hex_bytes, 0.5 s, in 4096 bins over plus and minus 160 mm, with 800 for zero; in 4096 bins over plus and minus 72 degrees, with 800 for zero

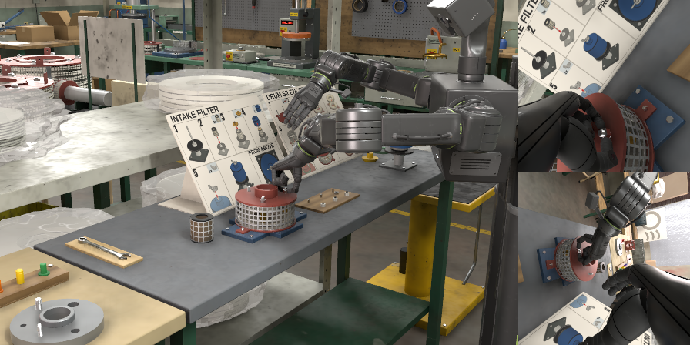R 108 382 1815, -52 84 15, -27 0 -96, 72, tips 13 -3 104, 18 82 105, 4 81 105, -11 82 102, -23 82 89. L 72 531 1631, -10 98 -16, 78 -2 -63, 4, tips 14 -28 90, 16 -54 91, 5 -36 59, -8 -33 53, -18 -33 48. Base. Camera 614, 0 28 96, 100 -1 0

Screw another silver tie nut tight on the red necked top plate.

7FF8028018008008001AD8008008008008008008008008008008008008008008008097EC8098CA803C44FFF81674D79881B8A57AA8018037B48067FC7CA80B7FD7D7800800800
